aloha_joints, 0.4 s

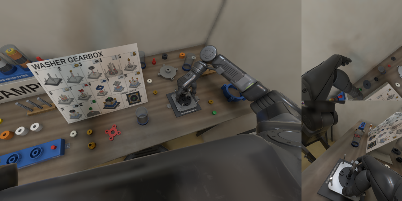R joints 37 52 -38 94 103 -97 -58, 339 -263 49, -36 -3 -93, -10 100 0, 54, tips 15 1 124, 15 94 125, 6 45 65, -10 42 57, -21 41 53. L joints 116 -1 -52 45 53 -106 36, 568 24 530, 0 0 -100, -100 0 0, 96, tips 15 12 123, 21 -106 124, 4 -106 125, -13 -107 122, -28 -104 102. Torso joints 311. Base. Head -12 59. Camera 72 -16 565, 48 -11 -87, -21 -98 0
[2.032, -0.013, -0.911, 0.793, 0.932, -1.856, 0.637, 1.00, 0.015, 0.012, 0.123, 0.021, -0.106, 0.124, 0.004, -0.106, 0.125, -0.013, -0.107, 0.122, -0.028, -0.104, 0.102, 0.648, 0.912, -0.671, 1.643, 1.790, -1.698, -1.004, 0.56, 0.015, 0.001, 0.124, 0.015, 0.094, 0.125, 0.006, 0.045, 0.065, -0.010, 0.042, 0.057, -0.021, 0.041, 0.053, 0.311, 0.000, 0.000, 0.000, -0.208, 1.027]

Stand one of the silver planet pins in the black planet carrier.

[2.032, -0.013, -0.911, 0.793, 0.932, -1.856, 0.637, 1.00, 0.015, 0.012, 0.123, 0.021, -0.106, 0.124, 0.004, -0.106, 0.125, -0.013, -0.107, 0.122, -0.028, -0.104, 0.102, 0.729, 0.938, -0.629, 1.710, 1.871, -1.773, -0.889, 0.60, 0.015, -0.003, 0.124, 0.015, 0.095, 0.125, 0.007, 0.044, 0.073, -0.010, 0.040, 0.065, -0.021, 0.039, 0.059, 0.311, 0.000, 0.000, 0.000, -0.208, 1.027]
